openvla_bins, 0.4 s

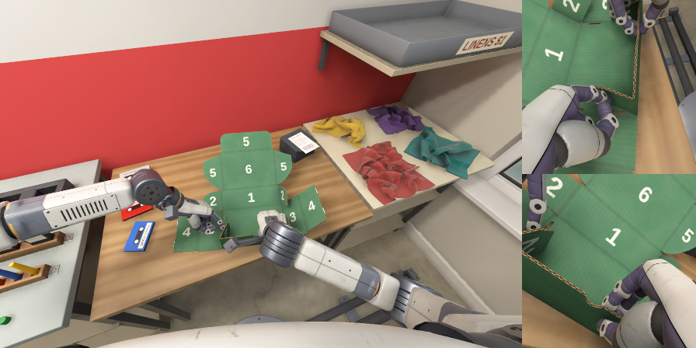R 13 188 608, 0 66 75, -12 -74 66, 0, tips 14 40 122, 20 52 124, 3 52 122, -10 42 56, -22 42 51. L -175 184 605, 0 91 42, -79 26 -55, 0, tips 33 -78 95, 28 -108 122, 5 -41 64, -10 -37 59, -22 -37 55. Base. Camera 1379, 0 -65 -76

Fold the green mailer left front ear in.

128 128 128 128 128 128 0 128 128 128 128 128 128 128 128 128 128 128 128 128 128 128 154 143 115 128 128 128 0 128 128 128 128 127 127 128 128 128 128 128 128 128 128 128 128 128 128
